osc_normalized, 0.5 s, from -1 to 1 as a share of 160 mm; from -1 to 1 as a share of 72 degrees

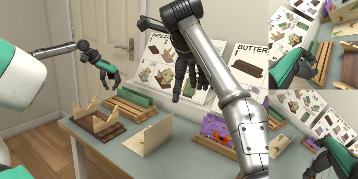R 550 -216 1072, 0 0 -100, 100 0 0, 96, tips 15 -12 123, 21 106 124, 4 106 125, -13 107 122, -28 104 102. L 675 211 928, 7 3 -100, -68 73 -3, 15, tips 15 -32 125, 24 -62 125, 6 -62 125, -10 -40 66, -21 -39 59. Base. Camera 90 -417 1278, 71 59 -39, 64 -77 1

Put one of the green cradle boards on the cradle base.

[0.000, 0.000, 0.000, 0.000, 0.000, 0.000, -1.00, 0.000, 0.000, 0.000, 0.000, 0.000, 0.000, 0.000, 0.000, 0.000, 0.000, 0.000, 0.000, 0.000, 0.000, 0.000, 0.388, -0.126, -0.018, -0.237, 0.141, 0.468, 0.69, 0.000, 0.000, 0.000, 0.000, 0.000, 0.000, 0.000, 0.000, 0.000, 0.000, 0.000, 0.000, 0.000, 0.000, 0.000, 0.000, 0.000, 0.000]
